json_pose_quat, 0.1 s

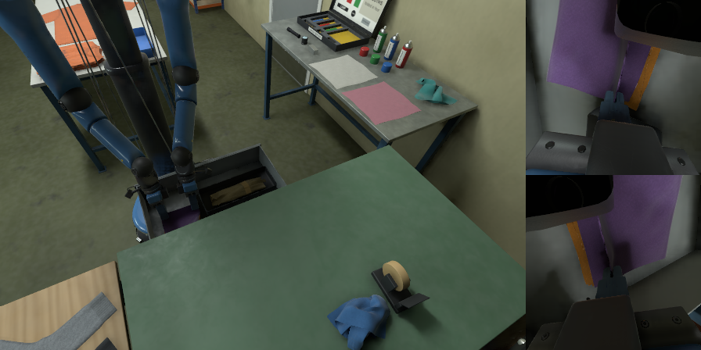R 449 -54 41, 43 3 -90, 90 -6 42, 3. L 454 68 41, 42 -7 -90, -91 1 -42, 3. Base. Camera 1115 55 1007, -56 27 -78, 42 91 2
{"right": {"position": [0.449, -0.054, 0.041], "rotation": [0.140, 0.707, 0.672, 0.169], "gripper": 0.003}, "left": {"position": [0.454, 0.068, 0.041], "rotation": [0.132, -0.680, 0.700, -0.175], "gripper": 0.003}, "base": [0.000, 0.000, 0.000]}

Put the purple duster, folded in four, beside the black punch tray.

{"right": {"position": [0.445, -0.054, 0.038], "rotation": [0.142, 0.716, 0.663, 0.167], "gripper": 0.016}, "left": {"position": [0.453, 0.067, 0.039], "rotation": [0.131, -0.674, 0.706, -0.176], "gripper": 0.016}}
